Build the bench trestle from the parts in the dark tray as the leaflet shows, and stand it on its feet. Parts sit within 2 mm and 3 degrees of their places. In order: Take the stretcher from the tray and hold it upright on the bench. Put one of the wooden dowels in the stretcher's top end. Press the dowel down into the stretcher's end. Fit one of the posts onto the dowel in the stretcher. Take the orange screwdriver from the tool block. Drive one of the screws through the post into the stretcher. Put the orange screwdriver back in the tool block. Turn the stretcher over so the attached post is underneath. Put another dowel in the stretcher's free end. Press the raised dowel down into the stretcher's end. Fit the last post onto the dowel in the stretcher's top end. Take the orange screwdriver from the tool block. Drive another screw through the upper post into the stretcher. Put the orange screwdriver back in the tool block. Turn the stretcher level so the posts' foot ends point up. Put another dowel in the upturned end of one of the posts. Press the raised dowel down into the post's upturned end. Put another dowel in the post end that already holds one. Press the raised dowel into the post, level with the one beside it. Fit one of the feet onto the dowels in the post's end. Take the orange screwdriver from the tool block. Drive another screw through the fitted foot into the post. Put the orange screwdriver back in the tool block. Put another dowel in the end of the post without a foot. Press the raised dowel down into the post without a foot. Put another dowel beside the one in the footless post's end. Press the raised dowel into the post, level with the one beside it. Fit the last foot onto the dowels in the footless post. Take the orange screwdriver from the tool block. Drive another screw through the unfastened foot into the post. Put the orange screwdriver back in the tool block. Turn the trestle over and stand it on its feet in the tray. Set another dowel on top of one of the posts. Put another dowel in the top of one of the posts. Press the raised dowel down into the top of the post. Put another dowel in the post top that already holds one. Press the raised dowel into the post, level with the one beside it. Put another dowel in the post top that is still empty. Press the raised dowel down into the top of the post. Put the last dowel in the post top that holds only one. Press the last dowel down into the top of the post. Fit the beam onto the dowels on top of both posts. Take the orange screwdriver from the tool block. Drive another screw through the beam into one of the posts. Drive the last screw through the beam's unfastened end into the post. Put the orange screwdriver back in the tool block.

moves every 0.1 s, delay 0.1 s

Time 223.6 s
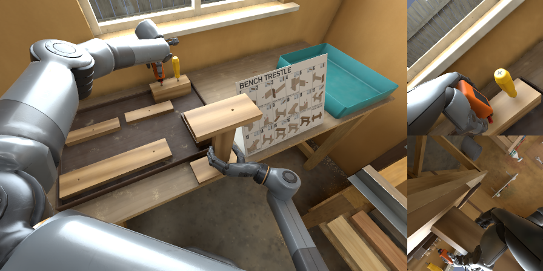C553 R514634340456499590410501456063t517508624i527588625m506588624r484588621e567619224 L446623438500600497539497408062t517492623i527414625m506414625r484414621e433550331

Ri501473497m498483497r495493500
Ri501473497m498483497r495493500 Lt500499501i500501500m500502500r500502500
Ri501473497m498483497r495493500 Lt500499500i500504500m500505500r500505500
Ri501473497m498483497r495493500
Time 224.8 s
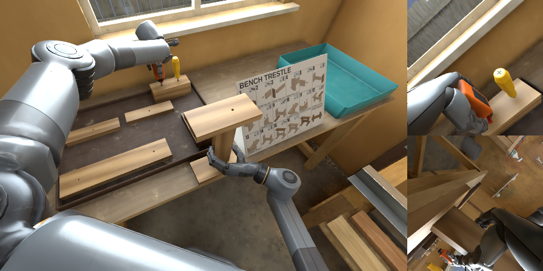C553 R514634340456499590410501456063t517508624i527588625m506588624r484588621e567619224 L446623438500600497539497408050t517493624i526426625m506426625r485428621e433550332

Ri501473497m498483497r495493500 L500502500t502475497i499512497m500508497
Ri501473497m498483497r495493500 Lt503459491i498521494m500514496
Ri501473497m498483497r495493500 Lt504458486i498527491m500517494
Ri501473497m498483497r495493500 Lt503464488i498527491m500517494
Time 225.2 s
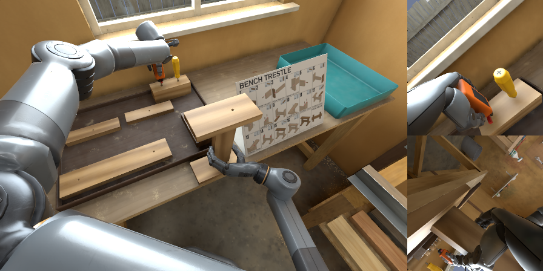C553 R514634340456499590410501456063t517508624i527588625m506588624r484588621e567619224 L446623438500600498539498408036t517480623i526428624m506427624r486432621e433550332

Ri501473497m498483497r495493500 Lt504461485i497532489m500522493r500505500
Ri501473497m498483497r495493500
Ri501473497m498483497r495493500
Ri501473497m498483497r495493500
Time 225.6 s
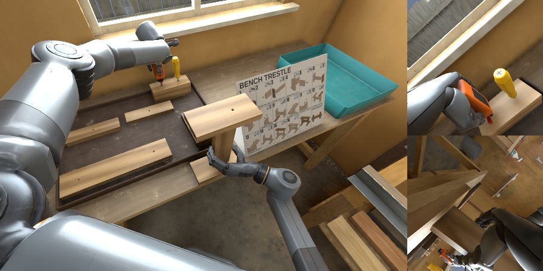C553 R514634340456499590410501456063t517508624i527588625m506588624r484588621e567619224 L446623438500600498539498408035t516480623i526429625m506428625r486436621e433550332

Ri501473497m498483497r495493500
Ri501473497m498483497r495493500
Ri501473497m498483497r495493500
Ri501473497m498483497r495493500
